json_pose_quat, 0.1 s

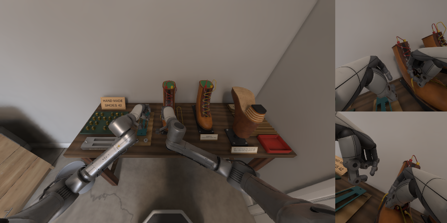R 674 34 105, 60 27 -75, 77 5 64, 0, tips 18 44 123, 19 56 125, 7 48 67, -12 47 60. L 658 115 126, 48 -42 -77, -83 6 -55, 5, tips 17 -36 122, 18 -67 124, 7 -47 80, -11 -43 71. Base. Head 0 42. Camera 138 1 617, 74 0 -67, 0 -100 0
{"right": {"position": [0.674, 0.034, 0.105], "rotation": [0.150, 0.609, 0.710, 0.320], "gripper": 0.000, "thumb": [0.018, 0.044, 0.123], "index": [0.019, 0.056, 0.125], "middle": [0.007, 0.048, 0.067], "ring": [-0.012, 0.047, 0.060]}, "left": {"position": [0.658, 0.115, 0.126], "rotation": [0.054, -0.599, 0.725, -0.335], "gripper": 0.005, "thumb": [0.017, -0.036, 0.122], "index": [0.018, -0.067, 0.124], "middle": [0.007, -0.047, 0.080], "ring": [-0.011, -0.043, 0.071]}, "base": [0.000, 0.000, 0.000], "head": [0.000, 0.732]}

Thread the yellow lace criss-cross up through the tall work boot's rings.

{"right": {"position": [0.672, 0.035, 0.109], "rotation": [0.131, 0.566, 0.774, 0.250], "thumb": [0.019, 0.052, 0.120], "index": [0.020, 0.048, 0.121], "middle": [0.007, 0.049, 0.068], "ring": [-0.011, 0.047, 0.060]}, "left": {"position": [0.650, 0.113, 0.125], "rotation": [0.134, -0.537, 0.774, -0.307]}}
